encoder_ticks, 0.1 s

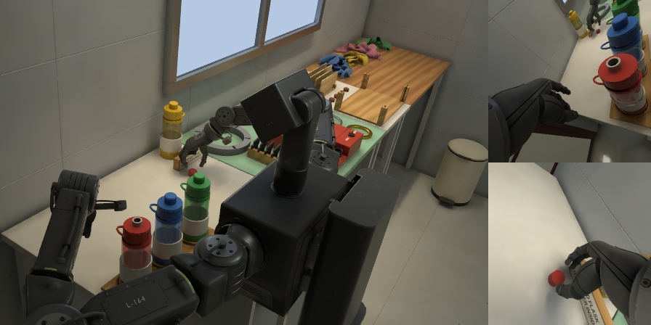R joints 103 72 -119 88 118 -40 -39, 538 -383 846, 1 0 -100, 77 64 0, 37, tips 13 14 104, 20 64 105, 5 64 105, -9 34 56, -18 33 50. L joints 90 78 -72 133 94 -68 14, 405 209 1001, 0 0 -100, -73 68 0, 17, tips 13 -35 105, 20 -87 105, 5 -42 106, -9 -34 55, -18 -33 50. Torso joints 635. Base. Camera -254 817 1736, 39 -77 -51, -85 -52 13
3215,2864,689,3045,3394,1587,1601,37,13,14,104,20,64,105,5,64,105,-9,34,56,-18,33,50,3077,2934,1230,3560,3120,1280,2210,17,13,-35,105,20,-87,105,5,-42,106,-9,-34,55,-18,-33,50,635,0,0,2048

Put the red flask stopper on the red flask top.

3215,2864,688,3045,3394,1587,1601,38,13,14,104,20,65,105,5,65,105,-9,34,56,-18,33,49,3077,2934,1230,3560,3120,1280,2210,8,13,-38,103,20,-81,106,5,-39,104,-9,-34,54,-18,-33,50,635,0,0,2048
